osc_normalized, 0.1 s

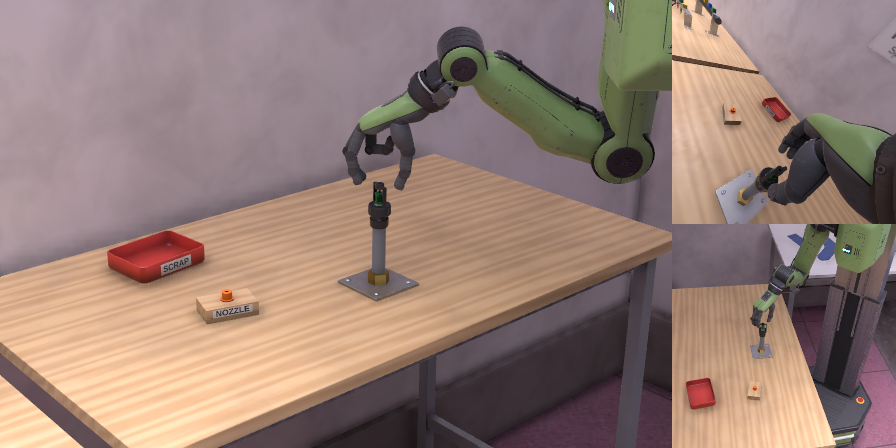R 411 -231 976, 5 -1 -100, 96 -29 5, 47, tips 15 16 125, 24 78 125, 6 77 125, -10 40 66. Base. Camera 402 1351 1528, 4 -93 -37, -100 -5 0

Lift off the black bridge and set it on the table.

[0.000, -0.001, -0.057, 0.001, 0.001, 0.015, 0.12, 0.000, 0.010, 0.000, 0.000, -0.006, 0.000, 0.000, -0.008, 0.000, 0.000, 0.000, 0.000, 0.000, 0.000, 0.000]
